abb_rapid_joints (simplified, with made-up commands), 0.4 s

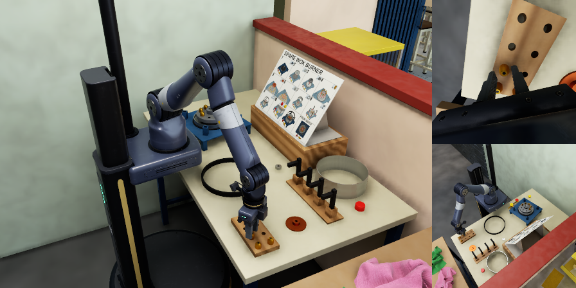R joints 79 59 83 -1 39 -19, 151 -471 48, -1 1 -100, 86 50 0, 30. Torso joints 583. Base. Camera -369 -1248 965, 39 76 -53, 88 -47 -2
MoveAbsJ [78.9,58.5,83.1,-0.6,38.7,-18.7], v10, fine, tool0;
g_MoveTo 30.4;
Set_torso [582.8];
Set_base [0.0,0.0,0.0];

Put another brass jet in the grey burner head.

MoveAbsJ [78.9,60.7,82.8,-0.6,36.8,-18.7], v50, fine, tool0;
Set_base [0.1,0.0,0.0];
